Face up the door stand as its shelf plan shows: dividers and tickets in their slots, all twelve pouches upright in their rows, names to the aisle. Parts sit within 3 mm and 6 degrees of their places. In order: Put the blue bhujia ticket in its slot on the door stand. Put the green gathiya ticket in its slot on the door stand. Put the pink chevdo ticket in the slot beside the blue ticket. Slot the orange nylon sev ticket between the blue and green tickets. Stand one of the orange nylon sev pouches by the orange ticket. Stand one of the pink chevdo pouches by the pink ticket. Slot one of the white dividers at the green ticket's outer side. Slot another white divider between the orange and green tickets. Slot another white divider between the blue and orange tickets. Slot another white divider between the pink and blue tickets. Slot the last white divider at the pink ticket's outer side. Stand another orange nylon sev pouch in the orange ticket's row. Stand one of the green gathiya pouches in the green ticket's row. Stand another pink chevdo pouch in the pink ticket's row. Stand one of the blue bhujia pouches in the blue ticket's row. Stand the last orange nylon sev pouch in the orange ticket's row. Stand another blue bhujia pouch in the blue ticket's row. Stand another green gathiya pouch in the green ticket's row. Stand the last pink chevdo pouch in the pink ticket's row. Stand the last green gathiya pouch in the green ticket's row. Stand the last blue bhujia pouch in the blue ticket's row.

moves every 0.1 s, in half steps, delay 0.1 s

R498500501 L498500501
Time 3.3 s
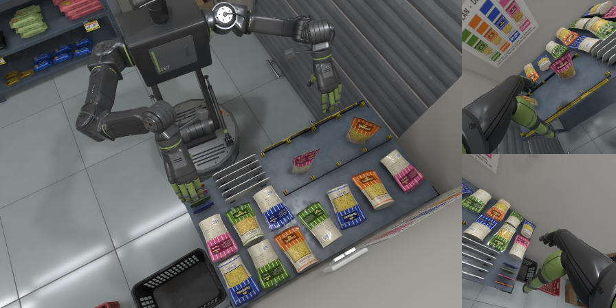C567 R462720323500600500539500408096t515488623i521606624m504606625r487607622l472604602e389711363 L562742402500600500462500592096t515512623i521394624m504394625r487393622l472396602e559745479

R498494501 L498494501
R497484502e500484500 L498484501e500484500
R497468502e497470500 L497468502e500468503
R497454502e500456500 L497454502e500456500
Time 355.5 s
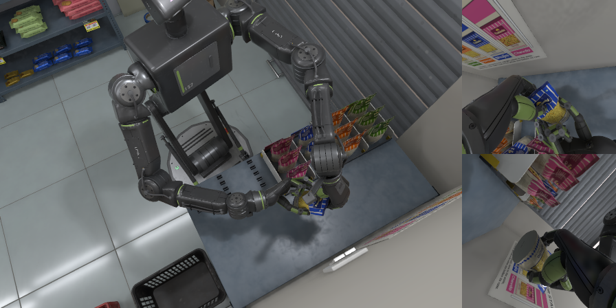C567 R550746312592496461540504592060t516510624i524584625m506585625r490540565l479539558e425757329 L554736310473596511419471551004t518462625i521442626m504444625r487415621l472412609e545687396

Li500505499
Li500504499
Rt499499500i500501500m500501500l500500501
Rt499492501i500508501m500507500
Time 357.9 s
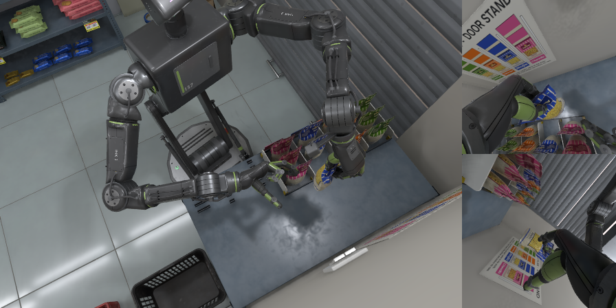C567 R529726317587507452548504588096t515491624i524602625m507602625r490540566l479539559e404740316 L561714329486598510434483573001t518463625i521446625m504447624r487415621l472412609e560676418

R443458488518528522500 L538538600488540489500e555538628
R431458482524536527500 L531570583489534491500
R425462479528540529500 L522594563491526494500
R424470475532542529500 L515606543495518496500
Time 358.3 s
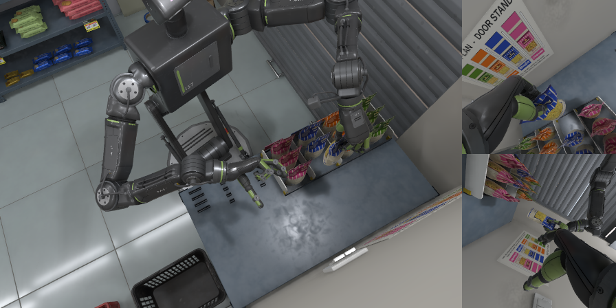C567 R516718313573527437564503577096t515491624i524602625m507602625r490540566l479539559e401735314 L570721349498600503457496590001t518463625i521446625m504447624r487415621l472412609e572684445

R426478474533542526500 L508606526497512500500
R427484473536542524500 L503594515e505538518
R427488473538542523500 L500582510500502500500e502524510
R429492472538540520500 L497568507
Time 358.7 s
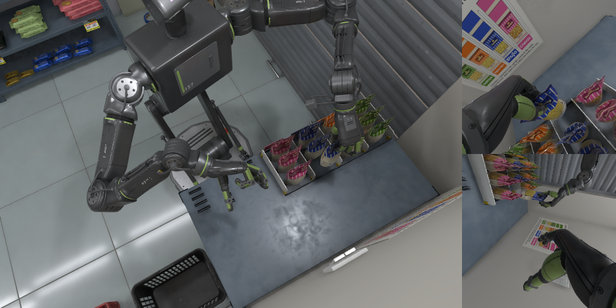C567 R499713307544556429584501554096t515491624i524602625m507602625r490540566l479539559e399726311 L573743356499600500466499594001t518463625i521446625m504447624r487415621l472412609e575695455

R431496470540540516500 L496560508
R431500468541540513500 L496556508
R431506468541540510500 L496550508
R430510466541540506500 L496540508
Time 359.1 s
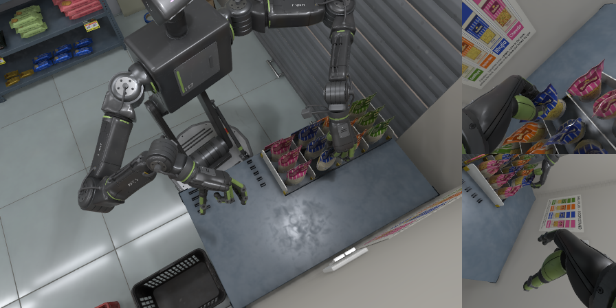C567 R483714300516579441596500526096t515491624i524602625m507602625r490540566l479539559e395720310 L572757357499600500466499594001t518462625i521446625m504447624r487415621l472412609e576700456

R430514466541540503500 L496524505
R427518465542540500500 L497510502
R429526464540540499500
R429534464540540494500e433492530
